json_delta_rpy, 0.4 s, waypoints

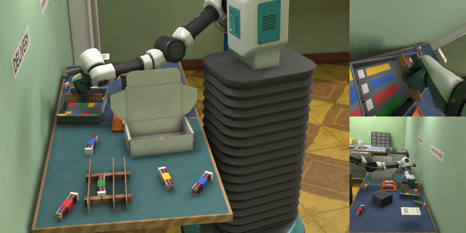R 643 -171 49, -9 -5 -99, 27 -96 3, 0, tips 21 45 122, 16 56 127, 4 48 122, -10 40 61, -21 38 54. Base. Camera 953 1617 881, -32 -83 -46, -93 36 -1

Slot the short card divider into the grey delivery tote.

{"arm": {"position": {"x": 0.2, "y": 0.5, "z": -17.6}, "thumb": {"thumb_x": -5.2, "thumb_y": 17.3, "thumb_z": -8.6}, "index": {"index_x": 2.6, "index_y": -13.7, "index_z": -4.9}, "middle": {"middle_x": 0.5, "middle_y": -6.4, "middle_z": -3.8}, "ring": {"ring_x": -0.2, "ring_y": 0.2, "ring_z": 0.0}, "little": {"little_x": 0.6, "little_y": -0.1, "little_z": -0.2}}, "base": {"forward": 0.0, "left": 0.2, "turn_left": 0.0}}
